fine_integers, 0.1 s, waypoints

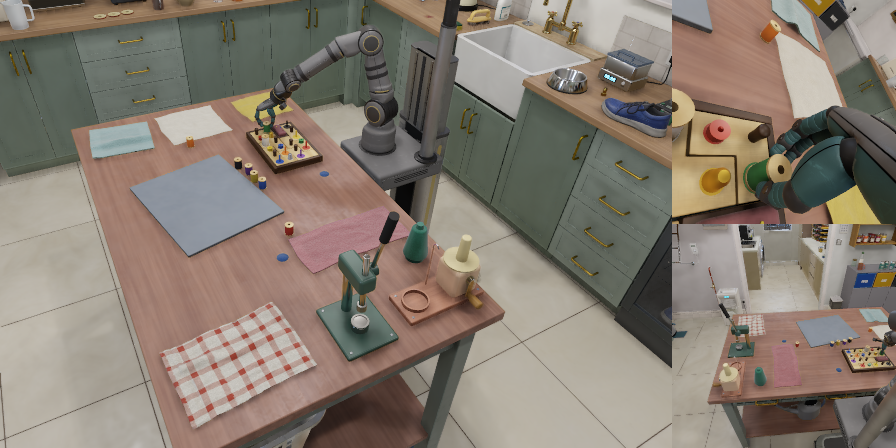R 438 -218 65, -5 -1 -100, 73 -68 -3, 25, tips 13 20 104, 20 57 105, 6 58 105. Base. Camera 1108 1440 1084, -39 -65 -65, -87 49 4
43847,-21796,6459,-28692,-12560,769,2470,1327,1984,10446,2028,5654,10492,559,5774,10530,0,0,0

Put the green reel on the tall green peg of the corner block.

43921,-21760,7353,-28687,-12567,771,3413,1327,1485,10447,2028,6210,10491,560,6337,10532,-25,52,7
